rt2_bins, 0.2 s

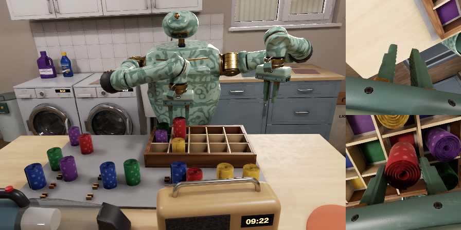R 469 1 138, 0 0 -100, 1 -100 0, 48. L 433 342 213, 0 -1 -100, -69 -72 0, 20. Base. Camera 1314 63 504, -92 -9 -37, -8 100 -4

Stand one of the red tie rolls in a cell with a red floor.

0 128 128 116 128 128 128 155 128 128 128 128 128 128 208 128 128 128
